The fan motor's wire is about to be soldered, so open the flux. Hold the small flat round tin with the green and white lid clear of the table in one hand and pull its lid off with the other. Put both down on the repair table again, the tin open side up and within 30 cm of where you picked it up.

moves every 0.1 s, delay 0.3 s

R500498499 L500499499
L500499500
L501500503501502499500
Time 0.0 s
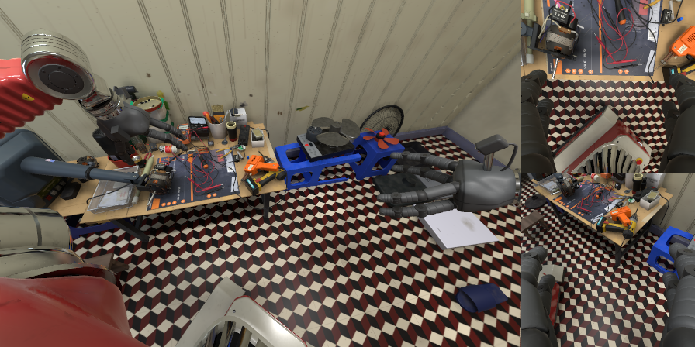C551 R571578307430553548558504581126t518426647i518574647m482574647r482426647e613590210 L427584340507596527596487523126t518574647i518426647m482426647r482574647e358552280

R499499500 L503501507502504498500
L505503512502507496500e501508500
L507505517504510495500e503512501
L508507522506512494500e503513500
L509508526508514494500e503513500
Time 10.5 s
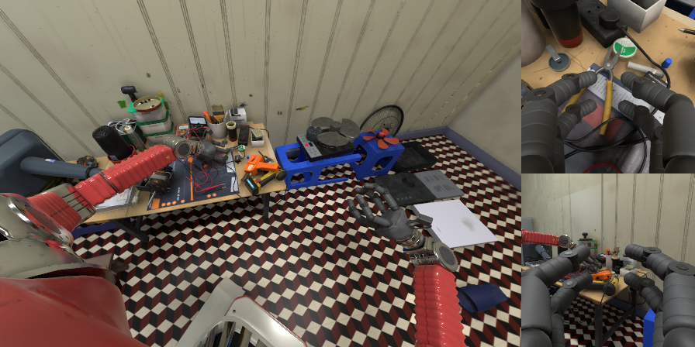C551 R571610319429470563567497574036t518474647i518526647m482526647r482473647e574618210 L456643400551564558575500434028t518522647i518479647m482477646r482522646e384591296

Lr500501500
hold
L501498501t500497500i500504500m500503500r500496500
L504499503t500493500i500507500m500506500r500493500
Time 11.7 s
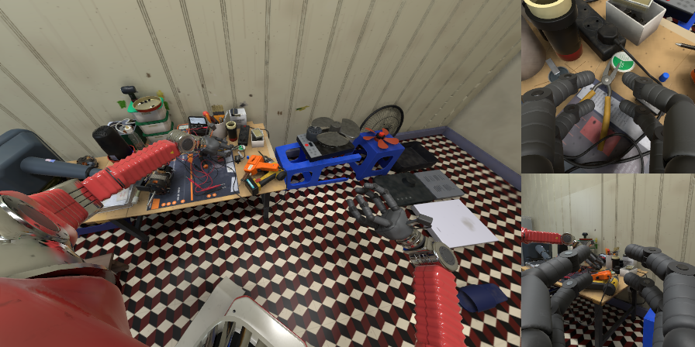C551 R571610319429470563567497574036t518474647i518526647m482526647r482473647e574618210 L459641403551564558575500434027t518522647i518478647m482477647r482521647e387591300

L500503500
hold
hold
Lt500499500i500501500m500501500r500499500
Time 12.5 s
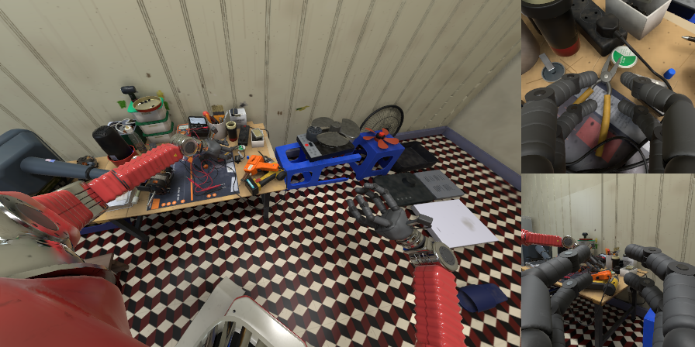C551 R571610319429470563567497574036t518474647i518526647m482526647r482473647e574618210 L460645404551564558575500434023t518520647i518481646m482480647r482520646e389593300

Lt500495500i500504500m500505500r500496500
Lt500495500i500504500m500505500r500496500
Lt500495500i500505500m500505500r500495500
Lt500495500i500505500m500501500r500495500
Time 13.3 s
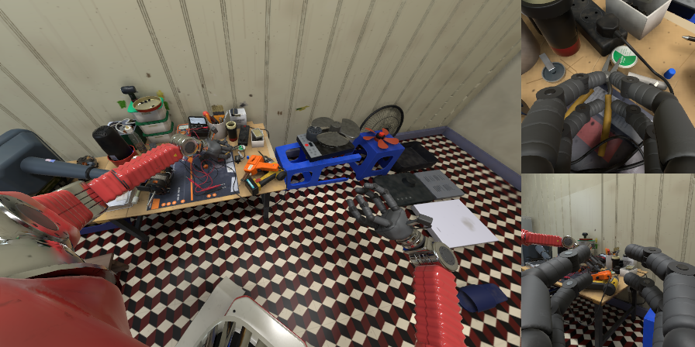C551 R571610319429470563567497574036t518474647i518526647m482526647r482473647e574618210 L460645404551564558575500434001t518507647i518491647m482489647r482511647e389593300

Lt500497498i500504498m500508498r500494498
Li500503498m500506498
L500499499
Li500504498
hold
L499499499
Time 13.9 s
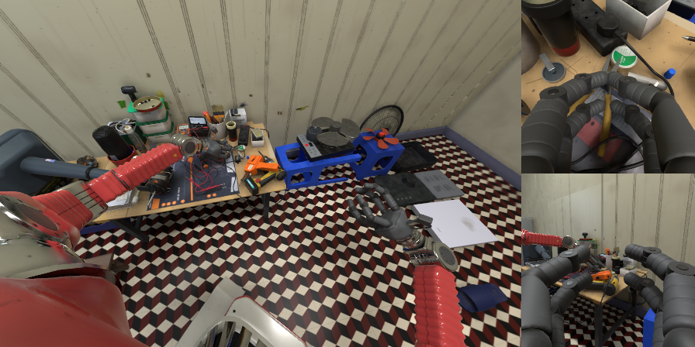C551 R571610319429470563567497574036t518474647i518526647m482526647r482473647e574618210 L460645404551564558575500434000t518505646i518493646m482490647r482510647e389593300

L497499498
L495499496
L494499494
L493499493
L493498494
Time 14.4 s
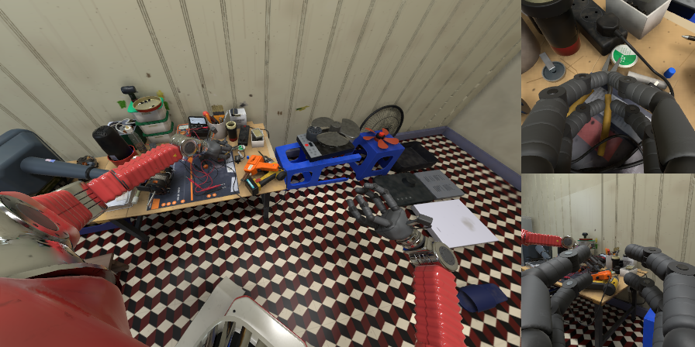C551 R571610319429470563567497574036t518474647i518526647m482526647r482473647e574618210 L460645403551564558575500434000t518505646i518493646m482490647r482510647e389593299

L494498495e496500495
L495498496
hold
hold
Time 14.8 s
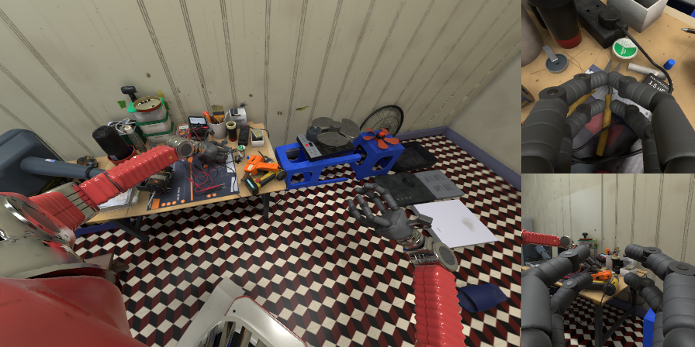C551 R571610319429470563567497574036t518474647i518526647m482526647r482473647e574618210 L457645401550564558575500434000t518505646i518493646m482491647r482509647e386591297

Lt500495498i500508497m500509497r500491497
Lt500492496i500512494m500513494r500487494
Lt500492496i500512494m500513494r500487494
Lt500496497i500508496m500509495r500491495
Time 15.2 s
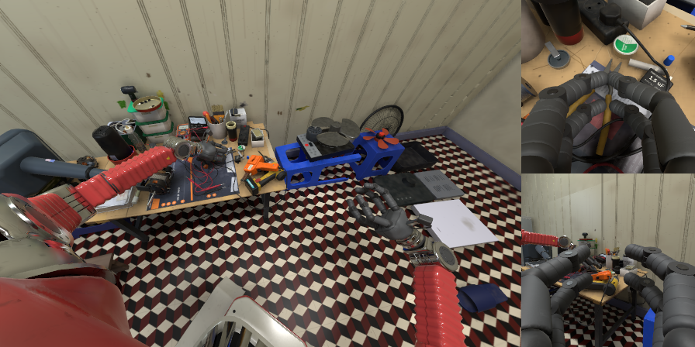C551 R571610319429470563567497574036t518474647i518526647m482526647r482473647e574618210 L456645400551564558575500434000t518505646i518493646m482491647r482509647e385591296

Lt500506499i500496499m500497499r500502499
Lt500515501i500487501m500488501r500512501
Lt500515501i500486502m500486502r500514502
Lt500510501m500488502r500513502
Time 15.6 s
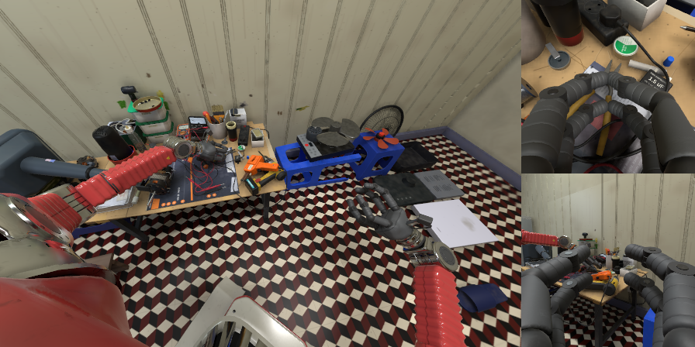C550 R571610319429470563567497574036t518474647i518526647m482526647r482473647e574618210 L456644400551564558575500434000t518505646i518493646m482494645r482507645e385591296

Lm500494501r500505501
Li500498500m500498500
Lt500499500i500500499
L500496500
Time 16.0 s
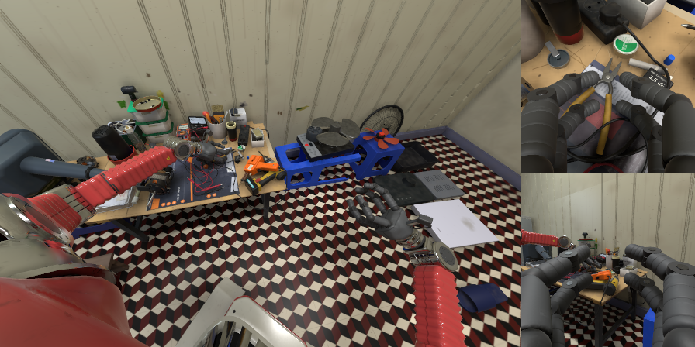C551 R571610319429470563567497574036t518474647i518526647m482526647r482473647e574618210 L455645400550564558575500434023t518520646i518481647m482482646r482519647e385591296

L500493500t500501500i500499500m500499500r500501500
L501490501t500505500i500495500m500495500r500505499
L502488502t500509500i500491500m500492500r500508499
L508489506502499498500t500510500i500489500m500490500r500511500
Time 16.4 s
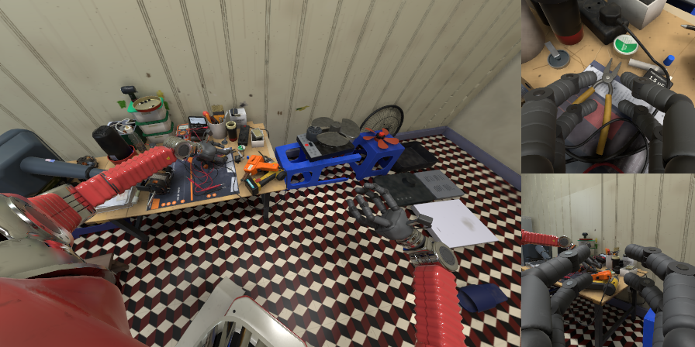C551 R571610319429470563567497574036t518474647i518526647m482526647r482473647e574618210 L456644400551564558575500434024t518520646i518480646m482480647r482520647e385591296

L516492509504497496500m500492500
L519496511505495495500
L520497512506495495500r500502500
L519502512505496497500
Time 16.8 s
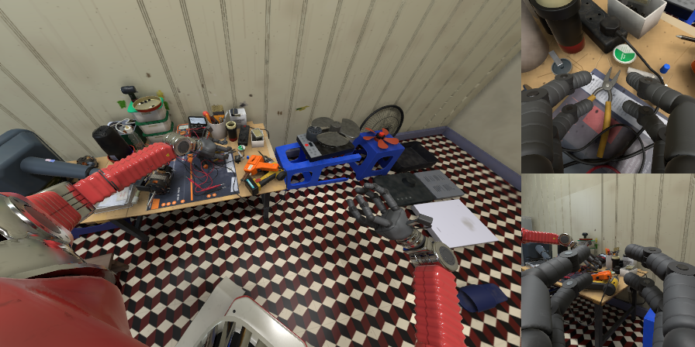C551 R571610319429470563567497574036t518474647i518526647m482526647r482473647e574618210 L457640401551563559575500434039t518528646i518473646m482473647r482527646e385591297

L518506511
L515508509501499499500
L513508507
L510507505
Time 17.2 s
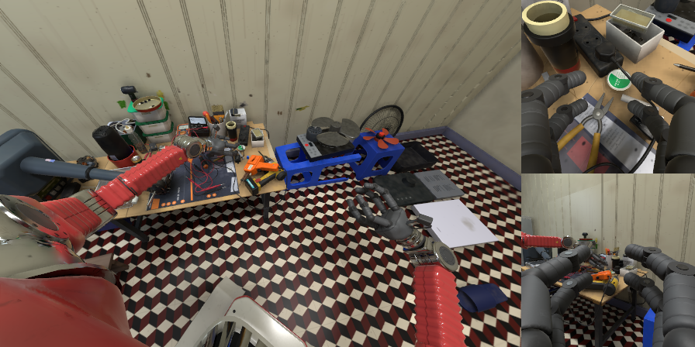C551 R571610319429470563567497574036t518474647i518526647m482526647r482473647e574618210 L466640407551555566580500439047t518532646i518468646m482468647r482532647e394599297

L508504503
L508502503
L508501504
L509499505
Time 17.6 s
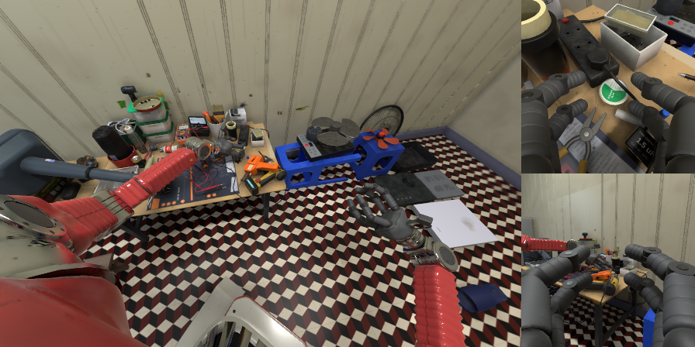C551 R571610319429470564567497574036t518474647i518526647m482526647r482473647e574618210 L472644410551554567580500440047t518532646i518468646m482468647r482532647e401602300

L508499505
L506499503
Lr500503501
L500498500
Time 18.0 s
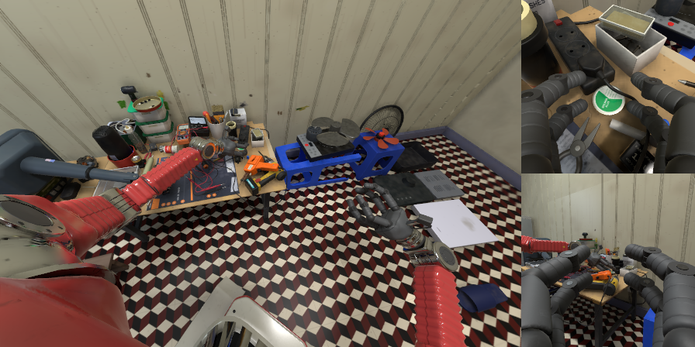C551 R571610319429470563567497574036t518474647i518526647m482526647r482473647e574618210 L475645412550554567580500440047t518532646i518468646m482468647r482530646e404603302

Lt500499500m500501500r500500501
Lt500496500m500505500r500495500
Lt500495500
Lt500495500m500505500r500494499
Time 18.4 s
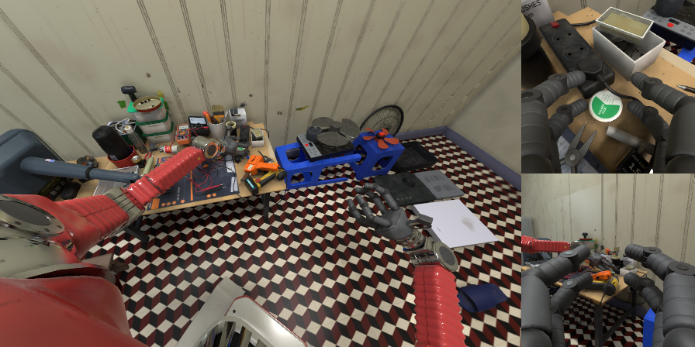C551 R571610319429470563567497574036t518474647i518526647m482526647r482473647e574618210 L477645413550554567580500440048t518532646i518468646m482468647r482532647e406603303

Lt500495500m500499500r500495499
Lt500498500i500505500m500505499r500495499
Lt500495499i500511499m500511498r500490498
Lt500494498i500513498m500513497r500489497
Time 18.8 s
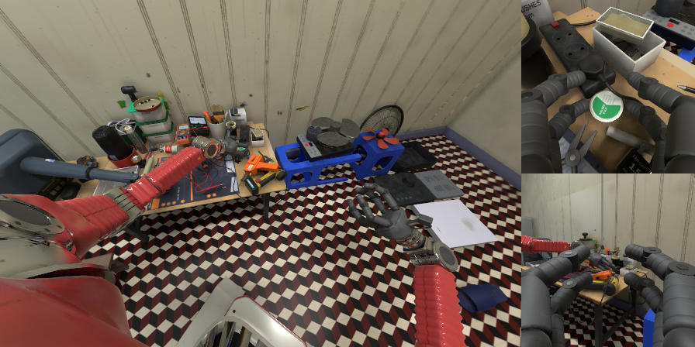C551 R571610319429470563567497574036t518474647i518526647m482526647r482473647e574618210 L477645413550554567580500440044t518528646i518468646m482471647r482528647e406603303

Lt500493498i500512497m500514497r500487497
Lt500494498i500509497m500514496r500486496
Lt500505502i500497502m500502500r500499500
Lt500506502m500502500
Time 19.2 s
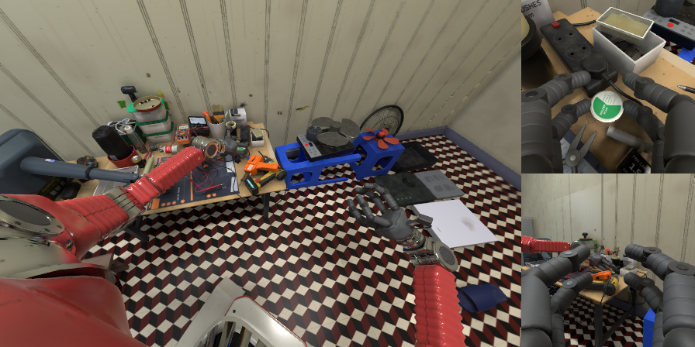C551 R571610319429470563567497574036t518474647i518526647m482526647r482473647e574618210 L477645413550554567580500440030t518521646i518475646m482474646r482524646e406603303

Lt500506502m500503500
Lm500504500
Lm500505500r500497500
Lr500496500
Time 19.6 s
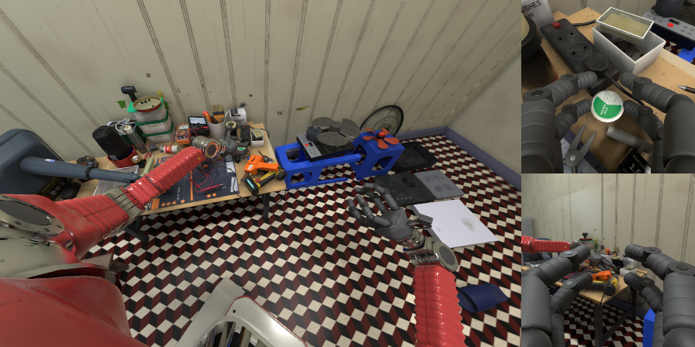C551 R571610319429470563567497574036t518474647i518526647m482526647r482473647e574618210 L477645413550554567580500440026t518522646i518479646m482474647r482526647e406603303

L498497499m500505499
L496495498m500505499r500495499
L494492496r500494499
L493490495m500506498
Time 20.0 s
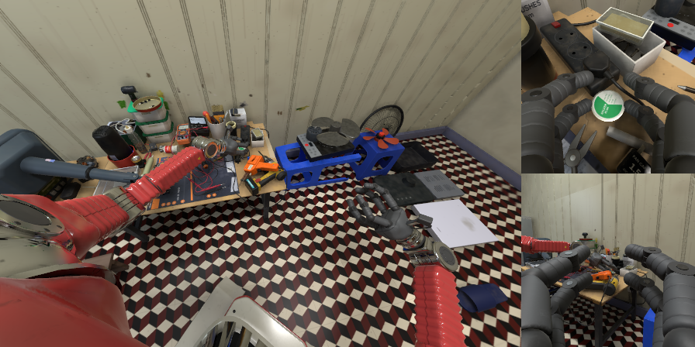C551 R571610319429470563567497574036t518474647i518526647m482526647r482473647e574618210 L477645413550554567580500440031t518523646i518476647m482475648r482526647e406603303

L491489494r500493498
L491487492
L491485490m500506498r500493498
L494484488m500507498r500493498
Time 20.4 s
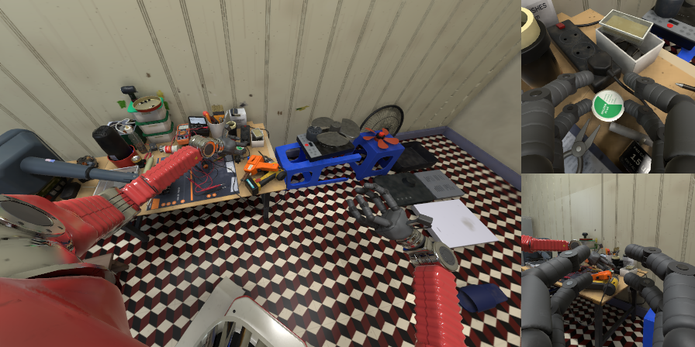C551 R571610319429470563567497574036t518474647i518526647m482526647r482473647e574618210 L474643412550554567580500440031t518523646i518476647m482475647r482526647e403602302

L495483487r500492498e490500490
L495483486
L496484487m500508498
L497485489r500491498
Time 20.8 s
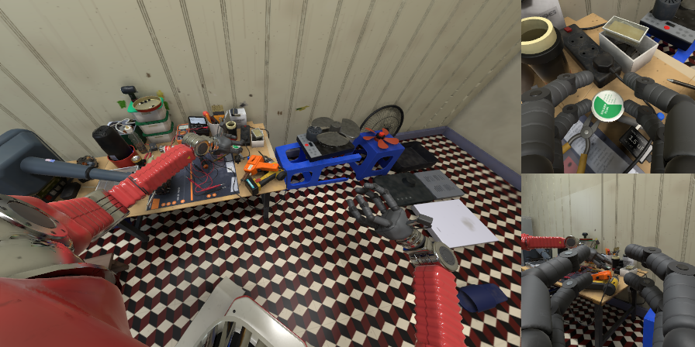C551 R571610319429470563567497574036t518474647i518526647m482526647r482473647e574618210 L471637408550554567580500440031t518523646i518476647m482475647r482525647e398601299

L498490493
Lm500509497r500491497
L500498499r500491497
Lr500490497
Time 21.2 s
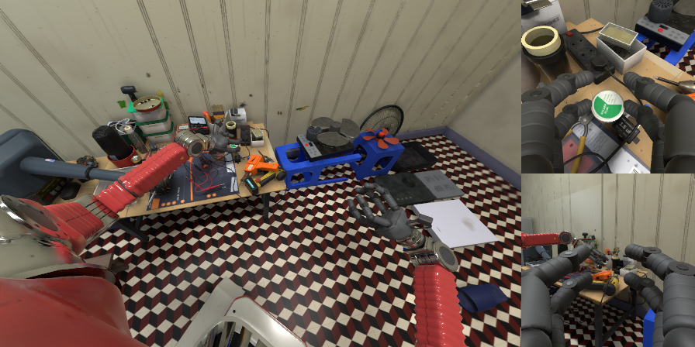C551 R571609319429470563567497574036t518474647i518526647m482526647r482473647e574618210 L469632403550554567580500440031t518523646i518476647m482475647r482525647e393600295

Lm500509498
Lm500510498
R497495502 L505488496498501497500
R494490505501500501500 L511476491495501493500r500490497
R492487506 L518466485492501490500r500489497
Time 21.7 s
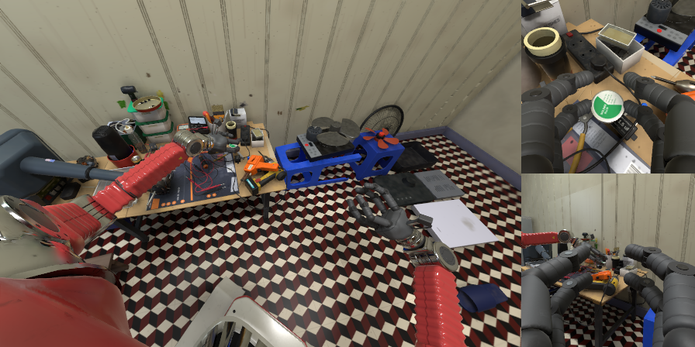C551 R571609319429470563567497574036t518474647i518526647m482526647r482473647e574618210 L469630402550554567580500440031t518523646i518476647m482475646r482525647e393600294

R492488507501500501500 L525463481490502487500m500511497
R490487509502501501500 L531463477489502486500
R487486510502501502500 L533467474489502486500m500512497e511507502
R486485511501500502500 L535473472489502486500r500489497
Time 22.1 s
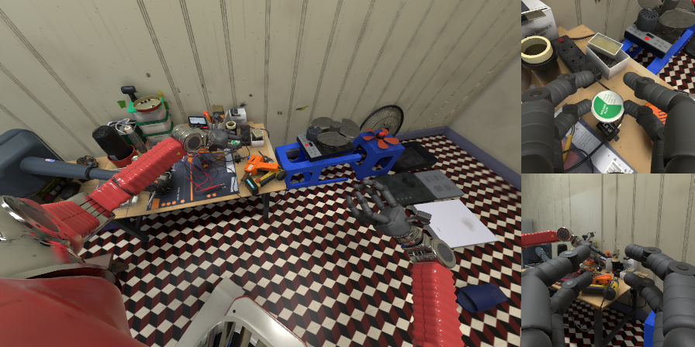C551 R569607320429469563567497574036t518474647i518526647m482526647r482473647e573619211 L474622398556554563579489440031t518523646i518476647m482475647r482525646e392599295

R487485511501500502500 L537477472489502486500r500488497
R487487511502500501500 L540480470489502485500m500512497
R487490511502501501500 L541481469490502485500m500513497
R487491512502501502500 L540483469489502486500e526518494
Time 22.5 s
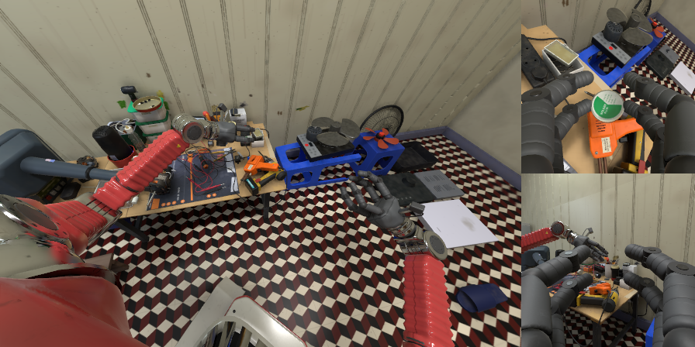C551 R565602324430466563568497573036t518474647i518526647m482526647r482473647e570619214 L486610389567551554573466441031t518523646i518476647m482475647r482525646e396601297

R487492511 L540483469489502485500
R488493510501500501500 L540482469489502485500r500487497
R489496509501500501500 L539483469490502486500m500513496
R489497509501500501500 L539483470490502487500m500514496
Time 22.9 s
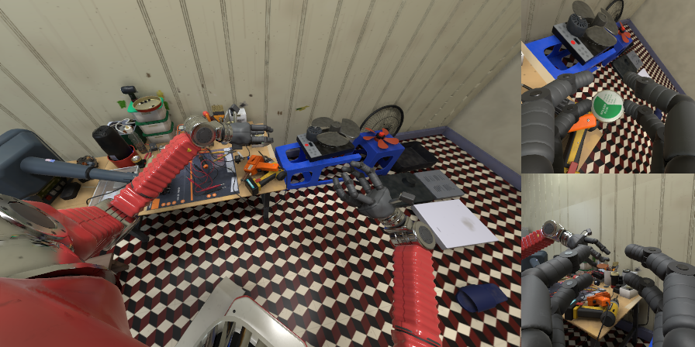C551 R559597330432462562568497573036t518474647i518526647m482526647r482473647e566618218 L506601374579543543561440448031t518523646i518476647m482475647r482525647e405607295

R490497508501500501500 L536485473490502487500
R492497507 L530487477492502489500
R492498506501500501500 L527488479493501490500r500486497e526512487
R494498505 L521489483494501492500e523510488
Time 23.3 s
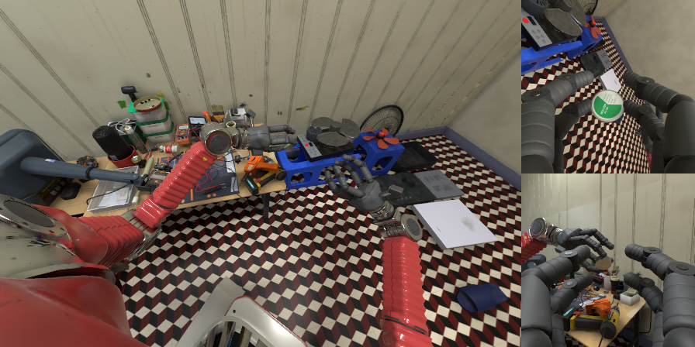C551 R554596334432460562568497573036t518474647i518526647m482526647r482473647e563618222 L523594361588531535545421458031t518523646i518476647m482475647r482525647e418615292

R494499505 L517492486496501494500m500515496
R495498504 L510494491498501496500r500486496
hold
hold
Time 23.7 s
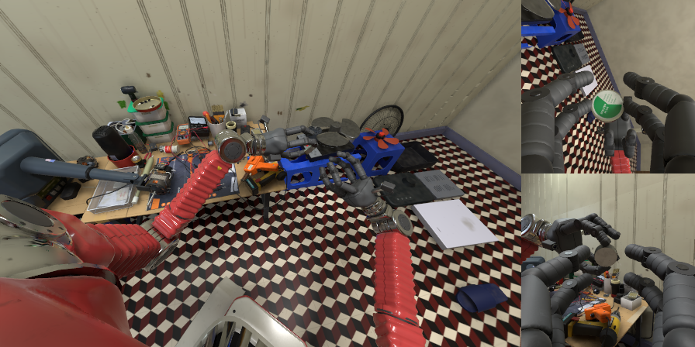C551 R551595337433458561568497573036t518474647i518526647m482526647r482473647e561617225 L535589352593522531532411467031t518523646i518476647m482475647r482525647e429619287

Lm500515495r500485495
hold
Lm500516495
hold
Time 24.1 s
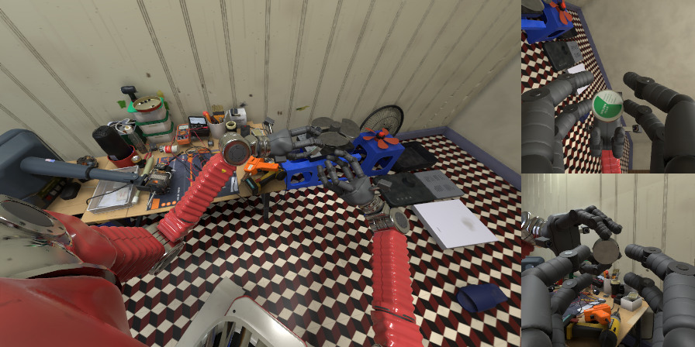C551 R550595338433459561568497573036t518474647i518526647m482526647r482473647e561617225 L538588350594519529528409468031t518523646i518476647m482475647r482525647e431620285

R497497501 Lr500485495
R490494504501500500500
R485491507502500500500
R485490509 Lm500517495
R487491509 Lr500485495
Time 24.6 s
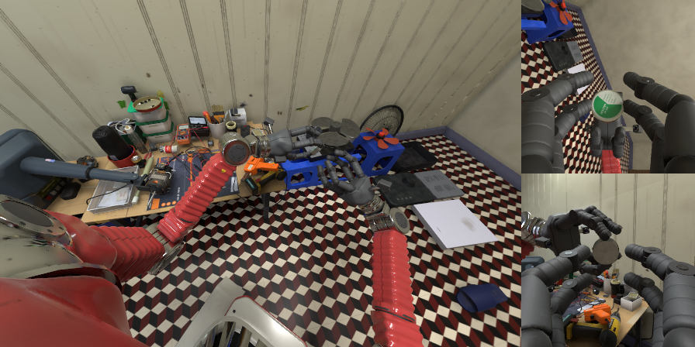C551 R550595339433459561569497573036t518474647i518526647m482526647r482473647e561617226 L538588350594519529528410468031t518523646i518476647m482475647r482524647e431620285

R490493508
R493495505
Lm500517494r500484494
R499497500 Lm500518494
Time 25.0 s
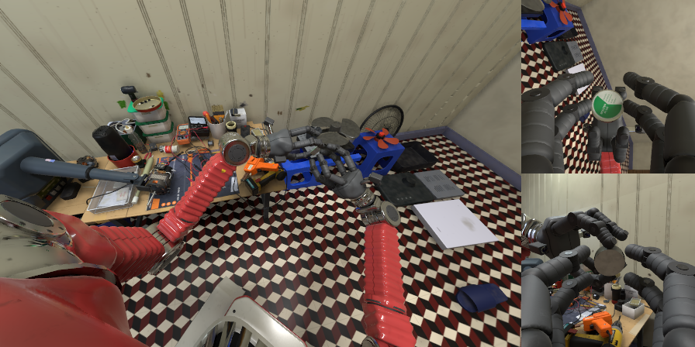C551 R544592342433457561568495573036t518474647i518526647m482526647r482473647e557616229 L538588350594519529528410468031t518523646i518476647m482475647r482524647e431620285

Rt500502500i500498500m500498500r500502500
Rt500506500i500494500m500494500r500506500 Lr500484495
hold
Rt500506500i500494500m500494500r500506500
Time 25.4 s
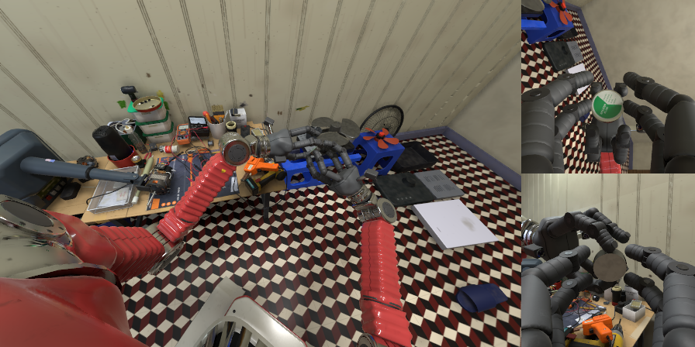C551 R542591344433458561568496573036t518474647i518526647m482526647r482473647e557616230 L538588350594519529528410468031t518523646i518476647m482476647r482524646e431620285

Rt500502499i500498499m500498499r500502499 Lm500518494
Rt500504499i500494498m500494498r500506498
Rt500503499 Lr500483495
Rt500503499i500495499m500494498r500505499 Lm500519494
